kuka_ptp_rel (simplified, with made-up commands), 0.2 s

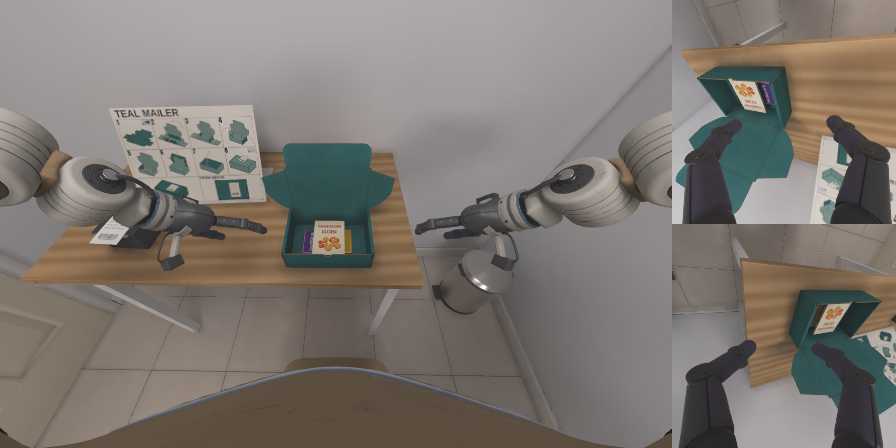R joints 104 60 -102 134 -56 -9 68, 377 -216 1041, 36 39 -85, -13 92 37, 65, tips 0 -41 146, 0 41 146. L joints 103 59 -100 134 -57 -10 70, 375 209 1042, 35 -39 -85, 13 92 -37, 100, tips 0 59 146, 0 -58 147. Torso joints 570. Base. Head 0 52. Camera 93 0 1433, 62 0 -79, 0 -100 0

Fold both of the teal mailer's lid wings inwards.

R: PTP_REL {A1 -0.56, A2 0.54, A3 0.11, A4 -0.57, A5 1.06, A6 0.00, A7 -2.66}
R: GRIP(58.7)
R: SET_thumb({thumb_x 0.0, thumb_y 6.0, thumb_z 0.0})
R: SET_index({index_x 0.0, index_y -5.8, index_z 0.0})
L: PTP_REL {A1 -0.49, A2 0.65, A3 0.12, A4 -0.78, A5 0.96, A6 0.41, A7 -2.80}
L: GRIP(93.8)
L: SET_thumb({thumb_x 0.0, thumb_y -7.1, thumb_z 0.0})
L: SET_index({index_x 0.0, index_y 6.0, index_z 0.0})
